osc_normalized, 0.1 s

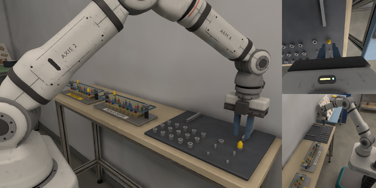R 636 -258 69, 0 -1 -100, 15 -99 1, 22. Base. Camera 48 -515 373, 58 76 -29, 80 -61 -1

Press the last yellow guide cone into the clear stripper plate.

[0.000, 0.000, 0.000, 0.000, 0.000, 0.000, 0.61, 0.000, 0.000, 0.000]
